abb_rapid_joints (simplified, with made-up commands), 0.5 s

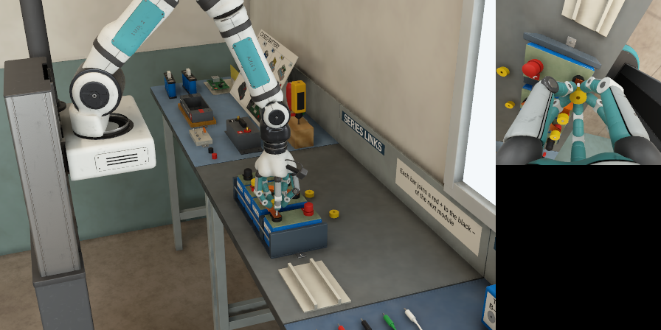R joints 14 34 124 -1 22 -161, 467 -101 990, 0 -1 -100, -85 53 0, 21, tips 0 -19 146, 18 -6 146, 10 15 146, -11 15 146, -18 -6 146. Torso joints 862. Base. Camera -42 -1555 1858, 26 86 -44, 95 -30 -3
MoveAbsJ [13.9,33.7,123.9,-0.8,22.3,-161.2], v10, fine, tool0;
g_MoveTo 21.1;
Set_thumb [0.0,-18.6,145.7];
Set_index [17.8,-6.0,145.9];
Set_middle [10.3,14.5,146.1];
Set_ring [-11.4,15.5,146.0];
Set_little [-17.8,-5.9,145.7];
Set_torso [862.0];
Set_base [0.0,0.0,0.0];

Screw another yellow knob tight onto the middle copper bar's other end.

MoveAbsJ [14.3,34.4,123.4,0.3,22.2,-162.7], v10, fine, tool0;
g_MoveTo 6.3;
Set_thumb [0.0,-7.1,139.5];
Set_index [1.8,1.5,135.9];
Set_middle [0.0,0.3,136.1];
Set_ring [0.2,2.1,136.8];
Set_little [-0.8,-2.9,135.7];
